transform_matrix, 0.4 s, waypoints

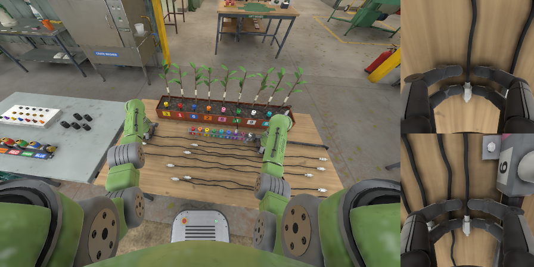R 501 -368 798, 2 1 -100, 99 -14 2, 7, tips 18 -15 131, 18 9 130, -18 14 131, -18 -16 130. L 598 334 797, 1 0 -100, -99 13 -1, 15, tips 18 16 130, 18 -15 130, -18 -15 130, -18 15 130. Base. Head 0 55. Camera 100 1 1526, 58 0 -82, 0 -100 0
right matrix: 0.143 0.989 0.025 0.501 0.990 -0.143 0.006 -0.368 0.010 0.024 -1.000 0.798; gripper: 0.007; thumb: 0.018 -0.015 0.131; index: 0.018 0.009 0.130; middle: -0.018 0.014 0.131; ring: -0.018 -0.016 0.130
left matrix: -0.128 -0.992 0.006 0.598 -0.992 0.128 0.004 0.334 -0.005 -0.006 -1.000 0.797; gripper: 0.015; thumb: 0.018 0.016 0.130; index: 0.018 -0.015 0.130; middle: -0.018 -0.015 0.130; ring: -0.018 0.015 0.130
base: 0.000 0.000 0.000
head: 0.001 0.958

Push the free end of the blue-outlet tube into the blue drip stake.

right matrix: 0.149 0.989 0.003 0.502 0.989 -0.149 0.007 -0.368 0.008 0.002 -1.000 0.791; gripper: 0.000; thumb: 0.018 -0.009 0.131; index: 0.018 0.002 0.131; middle: -0.018 0.015 0.131; ring: -0.018 -0.016 0.131
left matrix: -0.128 -0.992 -0.001 0.597 -0.992 0.128 0.004 0.333 -0.003 0.002 -1.000 0.791; gripper: 0.005; thumb: 0.018 0.012 0.131; index: 0.018 -0.010 0.131; middle: -0.018 -0.015 0.131; ring: -0.018 0.016 0.131
